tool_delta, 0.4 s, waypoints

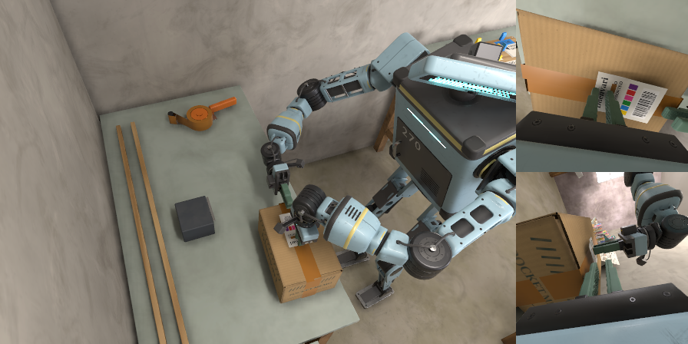R 133 1050 683, 26 0 -97, 0 -100 0, 14. L 162 1064 560, 0 100 0, -25 0 97, 14. Base. Camera 1211, 2 79 61, 100 -3 0

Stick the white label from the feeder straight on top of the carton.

R498529424500500500500 L501526478501500500514 B500500500
